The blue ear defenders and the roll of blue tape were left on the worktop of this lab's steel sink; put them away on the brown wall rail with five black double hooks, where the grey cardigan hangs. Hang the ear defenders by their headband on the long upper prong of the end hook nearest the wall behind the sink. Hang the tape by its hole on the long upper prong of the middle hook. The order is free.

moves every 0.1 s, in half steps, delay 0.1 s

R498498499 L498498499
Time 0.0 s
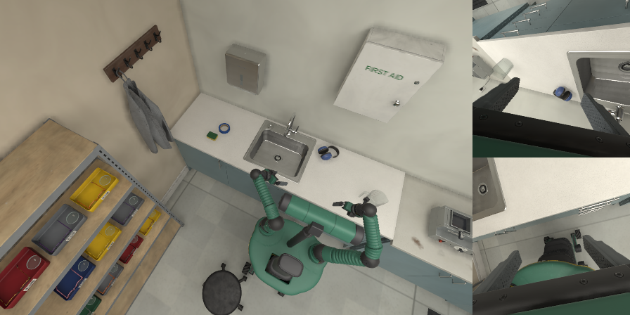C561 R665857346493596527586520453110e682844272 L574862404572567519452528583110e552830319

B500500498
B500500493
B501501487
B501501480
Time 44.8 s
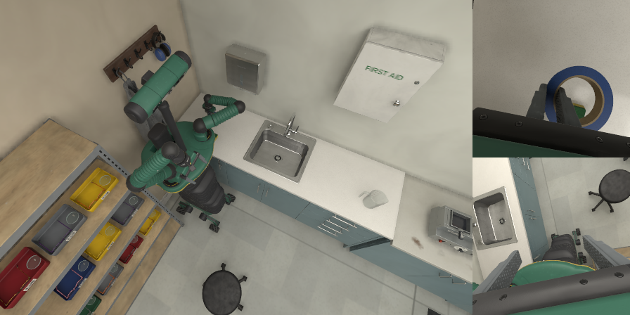C561 R448759368527596508455520413110e374747349 L431891575491598519585517451018e499805520

L454386495490526523500
L456386496490528523500
L456386496489528522500
L454386495490526521500
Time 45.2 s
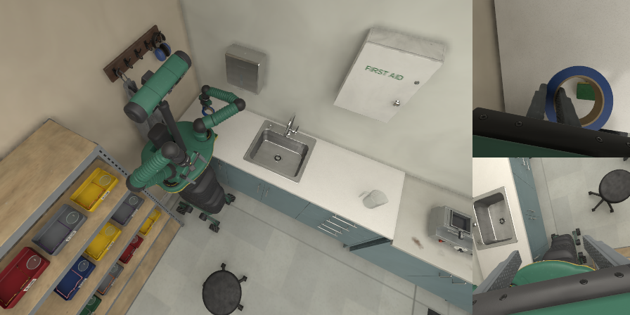C561 R448759368527596508455520413110e374747349 L422868574480597516571526434018e499797518

L453386497492526522500e496476499
L453386497490528523500
L454386498490528523500
L454386498490526523500
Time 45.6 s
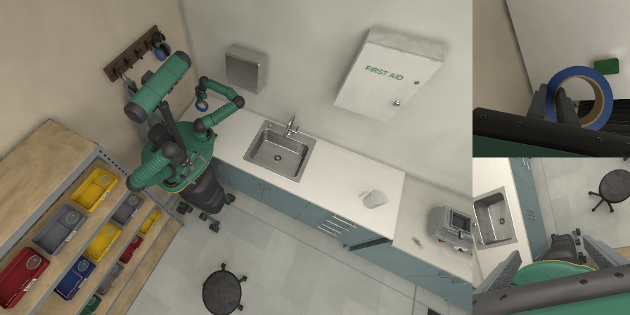C561 R448759368527596508455520413110e374747349 L414845573468594515552530420018e498790518

L456384496490526523500
L454384498492528522500
L454384498492528522500
L453384497490526523500
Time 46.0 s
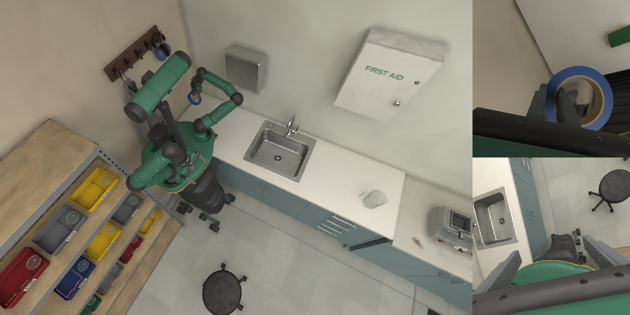C561 R448759368527596508455520413110e374747349 L404819573456588517527531409018e494779517

L456384496492526522500
L456384496490526521500
L456384496492524519500
L454386495493524520500
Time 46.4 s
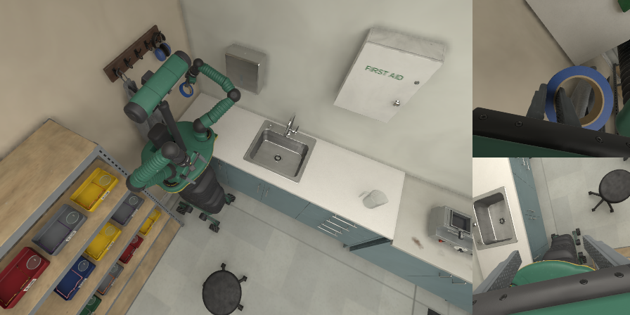C561 R448759368527596508455520413110e374747349 L397798573448583520508528404018e490772517

L454386495494524519500
L456386493494522519500
L457386492493520518500
L457386492493520518500
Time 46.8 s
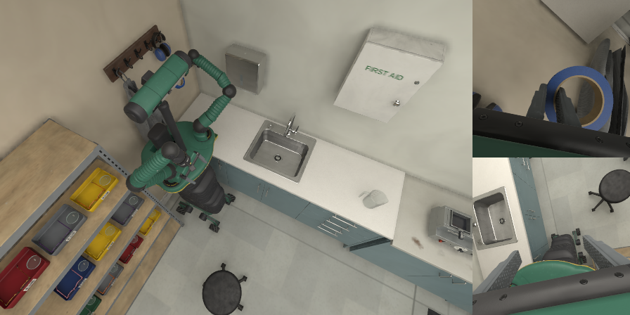C561 R448759368527596508455520413110e374747349 L388775572441577525488523403018e483761515

L457388492494520516500
L455388491495520515500
L455388491495518515500
L457390489495518515500
